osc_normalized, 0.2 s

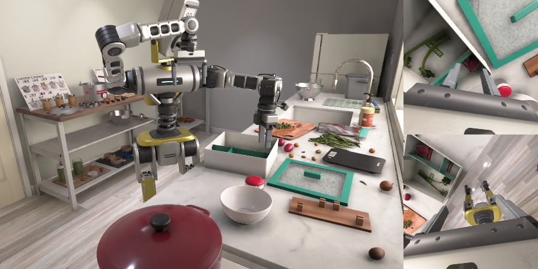R 277 38 344, 0 0 -100, 0 -100 0, 110. L 475 274 124, 1 0 -100, 99 -15 1, 47. Base. Camera 1329 -307 504, -88 33 -33, 35 94 0

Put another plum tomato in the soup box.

[0.000, 0.000, 0.000, 0.000, 0.000, 0.000, -1.00, -0.137, 0.230, 0.037, -0.001, 0.003, 0.169, 0.14, 0.000, 0.000, 0.000]
